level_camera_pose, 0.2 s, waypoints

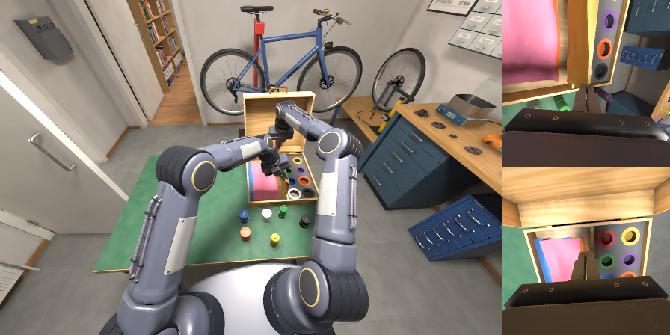R 139 578 664, -1 99 12, 100 0 6, 3. L 147 579 462, 51 86 3, 86 -51 5, 3. Base. Head -12 48. Camera 1597, 0 75 67, 100 0 0
R535644416499599512600500506003 L537645365551586503586449505003 B500500500 E500500

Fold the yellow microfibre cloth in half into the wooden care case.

R535644416499599512600500506005 L537645365551586503586449505005
